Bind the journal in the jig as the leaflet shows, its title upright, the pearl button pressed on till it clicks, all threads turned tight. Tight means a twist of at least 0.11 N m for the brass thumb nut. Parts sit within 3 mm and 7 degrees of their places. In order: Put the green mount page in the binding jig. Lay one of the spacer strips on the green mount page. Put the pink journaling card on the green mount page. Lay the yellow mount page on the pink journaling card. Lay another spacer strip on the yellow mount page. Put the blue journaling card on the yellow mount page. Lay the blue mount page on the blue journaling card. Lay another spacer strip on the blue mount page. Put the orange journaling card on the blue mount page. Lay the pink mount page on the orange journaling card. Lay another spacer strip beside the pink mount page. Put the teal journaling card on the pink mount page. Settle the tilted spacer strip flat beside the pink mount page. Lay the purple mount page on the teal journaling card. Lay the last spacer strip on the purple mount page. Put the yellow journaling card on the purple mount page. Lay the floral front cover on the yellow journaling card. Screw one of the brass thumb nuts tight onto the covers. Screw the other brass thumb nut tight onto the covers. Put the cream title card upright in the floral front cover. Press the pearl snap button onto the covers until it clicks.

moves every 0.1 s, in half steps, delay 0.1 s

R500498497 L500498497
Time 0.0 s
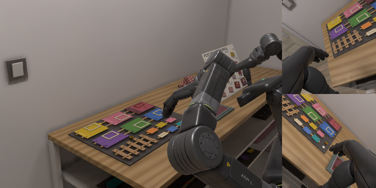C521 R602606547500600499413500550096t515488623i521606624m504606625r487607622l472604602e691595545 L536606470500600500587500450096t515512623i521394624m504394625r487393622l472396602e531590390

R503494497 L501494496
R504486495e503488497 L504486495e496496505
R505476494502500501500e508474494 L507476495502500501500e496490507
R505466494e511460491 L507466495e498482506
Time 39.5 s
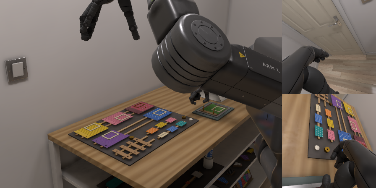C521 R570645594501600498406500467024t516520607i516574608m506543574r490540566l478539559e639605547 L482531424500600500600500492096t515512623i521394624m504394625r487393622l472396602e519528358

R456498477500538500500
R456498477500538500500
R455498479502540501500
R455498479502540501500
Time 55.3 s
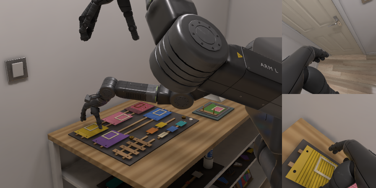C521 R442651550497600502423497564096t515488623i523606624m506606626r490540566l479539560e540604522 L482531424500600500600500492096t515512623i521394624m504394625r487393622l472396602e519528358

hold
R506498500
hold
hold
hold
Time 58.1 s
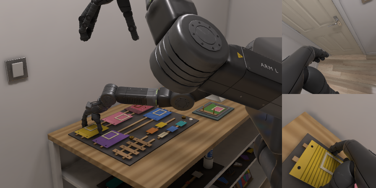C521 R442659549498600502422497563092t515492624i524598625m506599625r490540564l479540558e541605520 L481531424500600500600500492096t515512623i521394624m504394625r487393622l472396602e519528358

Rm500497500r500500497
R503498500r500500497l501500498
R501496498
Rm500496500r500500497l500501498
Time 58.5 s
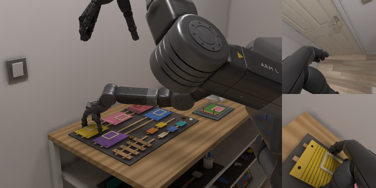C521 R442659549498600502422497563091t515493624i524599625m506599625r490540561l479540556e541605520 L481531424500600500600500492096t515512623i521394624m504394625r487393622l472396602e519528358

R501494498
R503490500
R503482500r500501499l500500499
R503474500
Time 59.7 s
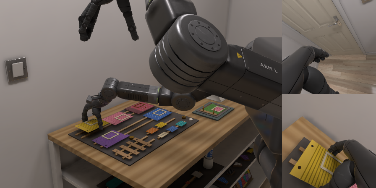C521 R446651551497600502422497563091t515493624i524599625m506599625r490541559l478540553e544608523 L481531424500600500600500492096t515512623i521394624m504394625r487393622l472396602e519528358

R580468533
R596472539
R602478541
R605486541500502497500
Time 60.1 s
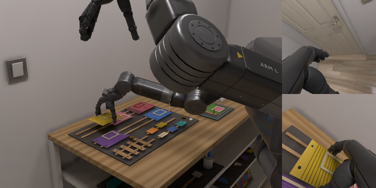C521 R463646558497600502423496563091t515493624i524599625m506599625r490541559l478540553e561616533 L482531424500600500600500492096t515512623i521394624m504394625r487393622l472396602e519528358

R603494543
R605498541
R605498541
R605498541
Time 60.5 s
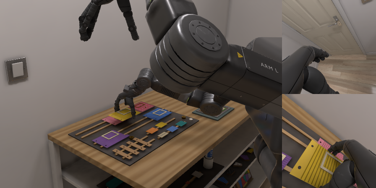C521 R488645568498600502423497564091t515493624i524599625m506599625r490541559l478540553e580620541 L481531424500600500600500492096t515512623i521394624m504394625r487393622l472396602e519528358

R603498543
R603498543501500498500
R602498541
R605498541
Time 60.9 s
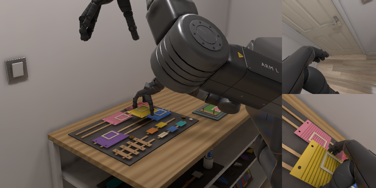C521 R509645578498600503423496564091t515493624i524599625m506599625r490541559l478540553e601620545 L482531424500600500600500492096t515512623i521394624m504394625r487393622l472396602e519528358

R603496540
R603496540
R602498541
R602500541
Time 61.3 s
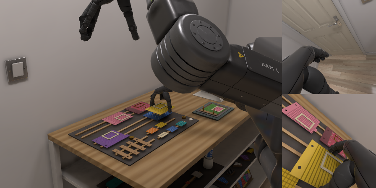C521 R528645586498600503423496564091t515493624i524599625m506599625r490541559l478540553e620617545 L482531424500600500600500492096t515512623i521394624m504394625r487393622l472396602e519528358

R602498541
R602498541
R602498541501502498500e568478480
R602500541
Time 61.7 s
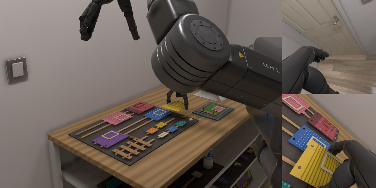C521 R549645595498600503423496564091t515493624i524599625m506599625r490541559l478540553e635614540 L482531424500600500600500492096t515512623i521394624m504394625r487393622l472396602e519528358

R602498541
R603500540
R602500541
R600502540
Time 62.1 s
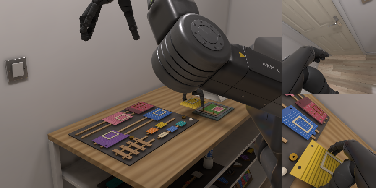C521 R571645604498600503423496564091t515493624i524599625m506599625r490541559l478540553e647610535 L482531424500600500600500492096t515512623i521394624m504394625r487393622l472396602e519528358

R600506540501500498500
R598510540
R590512537
R568510528
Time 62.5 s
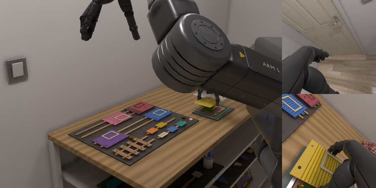C521 R591648613498600504423496564091t515493624i524599625m506599625r490541559l478540553e653606532 L482531424500600500600500492096t515512623i521394624m504394625r487393622l472396602e519528358

R544506517
R519502506
hold
R498498499
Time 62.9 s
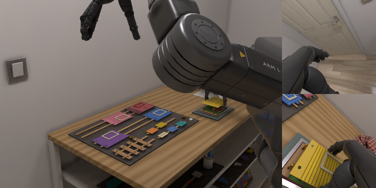C521 R598649615498600504423496564091t515493624i524599625m506599625r490541559l478540553e654605531 L482531424500600500600500492096t515512623i521394624m504394625r487393622l472396602e519528358

Rt502510502i499494501r500501499
R497498497
R488500489
R482504481500500497500
R485504484t499510501
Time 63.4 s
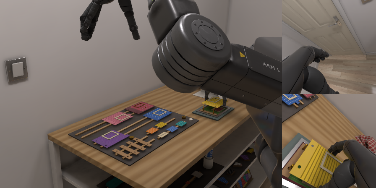C521 R596649614499600504423497564091t517493624i523599625m506599625r490542558l478540553e654606531 L482531424500600500600500492096t515512623i521394624m504394625r487393622l472396602e519528358

R492502491
R497500497
hold
hold
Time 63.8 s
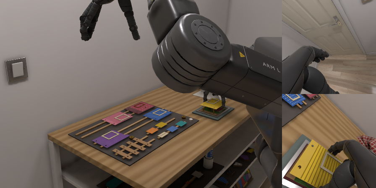C521 R595650613500600504423497564091t516493623i523599625m506599625r490542558l478540553e654606530 L482531424500600500600500492096t515512623i521394624m504394625r487393622l472396602e519528358

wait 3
R497498497
R494496498
hold
hold
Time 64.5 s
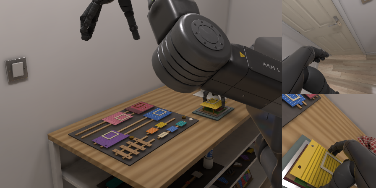C521 R595650613500600504423497564091t516493623i523599625m506599625r490542558l478540553e654606531 L482531424500600500600500492096t515512623i521394624m504394625r487393622l472396602e519528358

R498498499
hold
R500500497502500501500t499510502i500494501
R501500498
R501504498502500501500
R500506500
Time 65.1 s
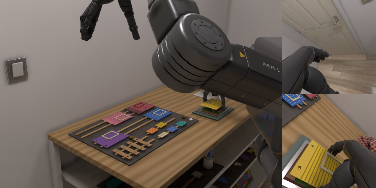C521 R595651613499600504423496564091t515493624i523599625m506599625r490542558l478540553e654607530 L482531424500600500600500492096t515512623i521394624m504394625r487393622l472396602e519528358

R500510497
R498514499
R498520499
R497520497
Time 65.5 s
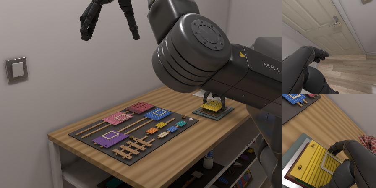C521 R595654613499600504423496564091t515493624i523599625m506599625r490542558l478540553e654608529 L482531424500600500600500492096t515512623i521394624m504394625r487393622l472396602e519528358

R497514497t500505501i500497501m500498500
R498506499t500501500i499500500m500499500
Rt500499500i500501500m500501500
Rt500498500i500502500m500502500
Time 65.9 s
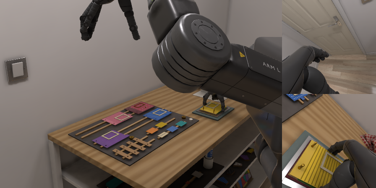C521 R595656613499600505423496564093t515492623i523600625m506600625r490542558l478540553e653609529 L482531424500600500600500492096t515512623i521394624m504394625r487393622l472396602e519528358

Rt500498500i500502500m500503500
Rt500498500i500502500m500503500
Rt501495499i500505499m500505500r500500502l500500502
Rr500500503l501499504
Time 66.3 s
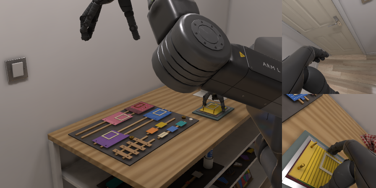C521 R595656613499600505423496564096t515488623i523604625m506604625r490542559l478540554e653609529 L482531424500600500600500492096t515512623i521394624m504394625r487393622l472396602e519528358

Rr500500504
Rt500499500r500500503l501499503
R498492499t500501500l500500502
R498484499r500500502l500500502
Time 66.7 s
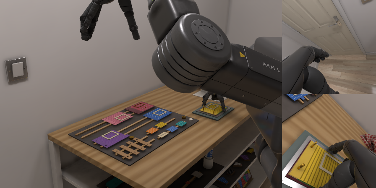C521 R595656613499600505423496564096t515486622i523606624m506606625r490542563l479539558e653609529 L482531424500600500600500492096t515512623i521394624m504394625r487393622l472396602e519528358

R498470499t500501500
R498454499
R497452497r500499501
R497464497
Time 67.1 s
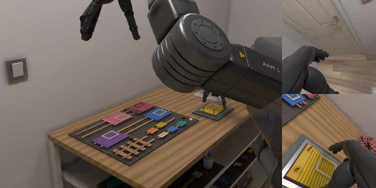C521 R595649613499600505423496564096t515487622i523606624m506606625r490541565l479539559e655606530 L482531424500600500600500492096t515512623i521394624m504394625r487393622l472396602e519528358

R498478499r500499501
R498488499
hold
hold
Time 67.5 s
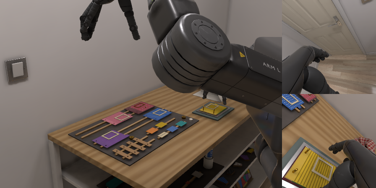C521 R595646613499600505423496564096t515487622i523606624m506606625r490540566l479539559e655605530 L482531424500600500600500492096t515512623i521394624m504394625r487393622l472396602e519528358

R498498499
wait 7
Ri499500500m499490500
Ri496500500m498466493
Ri493499500m499446471
Ri494499500m501452457
Ri496499500m502475463
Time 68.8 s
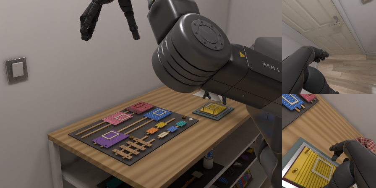C521 R595646613499600505423496564080t515487622i518606624m504558606r490540566l479539559e655605530 L482531424500600500600500492096t515512623i521394624m504394625r487393622l472396602e519528358

Ri498500500
Rm500498493
Rm500500495
Rm500500496
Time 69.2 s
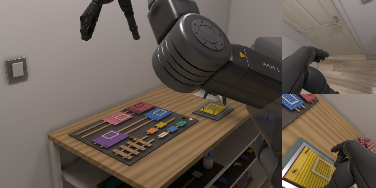C521 R595646613499600505423496564072t515487622i515605624m506543578r490540566l479539559e655605530 L482531424500600500600500492096t515512623i521394624m504394625r487393622l472396602e519528358

hold
Rt500502501i500499500
R491498492500496500500t500513502i500494502
R480496483500490500500t500516501i500490501
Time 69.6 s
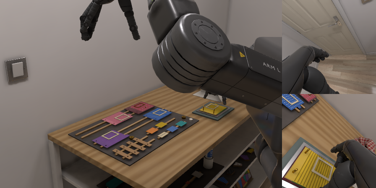C521 R595646612499600505423496563067t515491624i515601625m506544574r490540566l479539559e655605530 L482531424500600500600500492096t515512623i521394624m504394625r487393622l472396602e519528358

R461496463500482500500t500515497i500489500
R438494443500472500500t500511491i500490496
R425494431498466499500t500512483i500490489
R420494427498464499500i501488483
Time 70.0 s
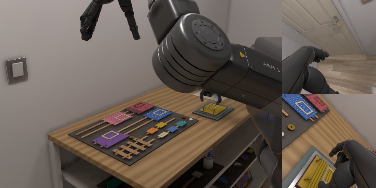C521 R584645602498600504413496549039t516511615i515586621m506544574r490540566l479539559e655605531 L482531424500600500600500492096t515512623i521394624m504394625r487393622l472396602e519528358

R417496425498462499500t500510491i501490486
R417498425497462500500t501509497i501490493
R417498425499462502500t501504499i500497498
R417498425499462502500t501502500i501495500
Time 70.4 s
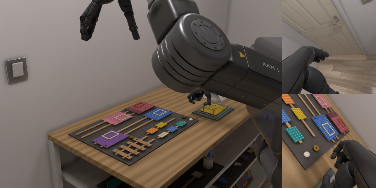C521 R567645586498600503403497523022t517522606i517573607m506544574r490540566l479539559e652606534 L482531424500600500600500492096t515512623i521394624m504394625r487393622l472396602e519528358

R417496425498462499500t500501500
R416496423498462499500
R419498426498462499500t500499500
R419498426500462500500t500502499i500497499m500500497r500500498l500500498
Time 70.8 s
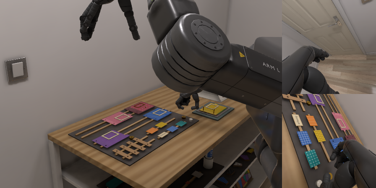C521 R550645571498600501400498495020t517522606i517570608m506544574r490540566l479539559e644606542 L482531424500600500600500492096t515512623i521394624m504394625r487393622l472396602e519528358

R418498423500462500500t500501500i499500500m501500500r500500501l501500500
R417498422499462502500i500501500m500500501r500500501l500500501
R418496423497464500500
R417496425498462499500
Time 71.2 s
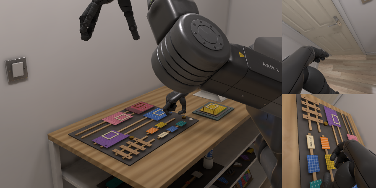C521 R533645555498600500405499468019t517524606i517570607m506544574r490540566l479539560e631605551 L482531424500600500600500492096t515512623i521394624m504394625r487393622l472396602e519528358

R417498425500462500500
R419498426500464500500
R420504425500464500500
R421514426499464502500e398522501
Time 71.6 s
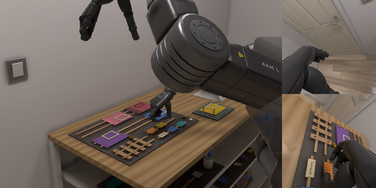C521 R516646539500600501417500444019t517523606i517570607m506544574r490540566l478539560e611603559 L482531424500600500600500492096t515512623i521394624m504394625r487393622l472396602e519528358

R424526428497464500500e401538480
R427534431497466500500e403544465
R440530444500474500500
R459522459500482500500
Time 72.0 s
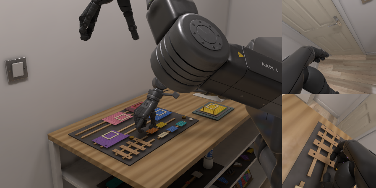C521 R501653526501600500433500426019t517523606i517570607m506544574r490540566l478539560e591610553 L481531424500600500600500492096t515512623i521394624m504394625r487393622l472396602e519528358

R480510477500490503500
R494502489500496503500
hold
hold
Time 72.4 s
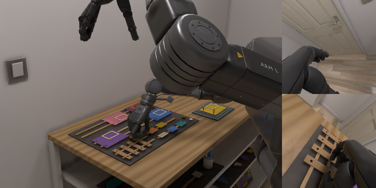C521 R498654523500600500436500423019t517523606i517570607m506544574r490540566l478539560e587612552 L482531424500600500600500492096t515512623i521394624m504394625r487393622l472396602e519528358

hold
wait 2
R504498498
hold
hold
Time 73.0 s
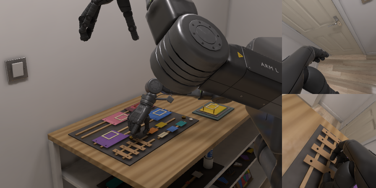C521 R499654523500600500436500423019t517523606i517570607m506544574r490540566l478539560e588612552 L481531424500600500600500492096t515512623i521394624m504394625r487393622l472396602e519528358

R503498497
R505504494
R506510490
R508516488
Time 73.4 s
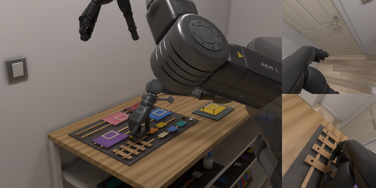C521 R499656522500600500436500423019t517523606i517570607m506544574r490540566l478539560e588612551 L481531424500600500600500492096t515512623i521394624m504394625r487393622l472396602e519528358

R506522490
R505522494
R503516497500500500500
R501508498
